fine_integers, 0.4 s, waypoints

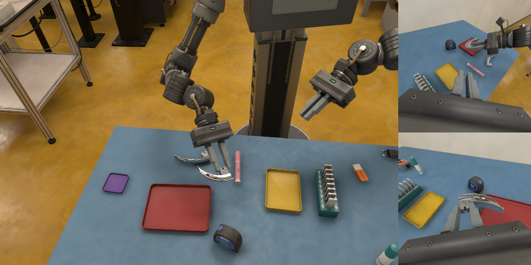R 596 -316 113, 82 24 -52, 37 -92 14, 22. L 514 -77 211, 41 -74 -52, -89 -45 -5, 8. Camera 1117 -345 802, -69 -3 -72, 3 100 -8
59592,-31632,11268,-26206,-6097,-15009,2208,51430,-7731,21063,20251,-12825,11752,752

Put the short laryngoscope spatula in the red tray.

63403,-37742,10283,-27401,-1638,-15829,38,50448,-4467,20889,20871,-11946,11370,876
